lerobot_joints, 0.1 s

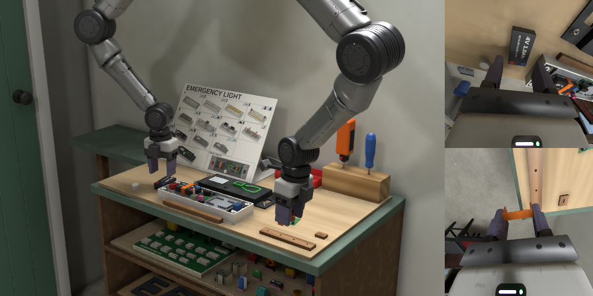R joints 36 45 -124 98 17 -37 -19, 140 -264 109, -6 11 -99, 87 50 0, 46. L joints -46 22 -25 91 -5 -41 78, -42 244 73, 0 -1 -100, 67 -75 0, 54. Torso joints 738. Base. Camera -471 -1437 737, 33 89 -33, 93 -36 -1
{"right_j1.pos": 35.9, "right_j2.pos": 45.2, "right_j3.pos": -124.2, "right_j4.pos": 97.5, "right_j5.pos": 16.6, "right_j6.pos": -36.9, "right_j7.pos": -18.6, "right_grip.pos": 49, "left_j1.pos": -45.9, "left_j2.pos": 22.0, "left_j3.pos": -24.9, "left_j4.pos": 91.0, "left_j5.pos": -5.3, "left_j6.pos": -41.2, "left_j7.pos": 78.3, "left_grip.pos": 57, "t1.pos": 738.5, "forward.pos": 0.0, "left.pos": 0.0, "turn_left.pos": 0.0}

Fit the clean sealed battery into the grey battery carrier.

{"right_j1.pos": 35.9, "right_j2.pos": 45.2, "right_j3.pos": -124.2, "right_j4.pos": 97.5, "right_j5.pos": 16.6, "right_j6.pos": -36.9, "right_j7.pos": -18.6, "right_grip.pos": 38, "left_j1.pos": -43.1, "left_j2.pos": 21.9, "left_j3.pos": -25.5, "left_j4.pos": 86.7, "left_j5.pos": -3.9, "left_j6.pos": -39.3, "left_j7.pos": 77.2, "left_grip.pos": 57, "t1.pos": 738.5, "forward.pos": -0.1, "left.pos": 0.0, "turn_left.pos": 0.0}
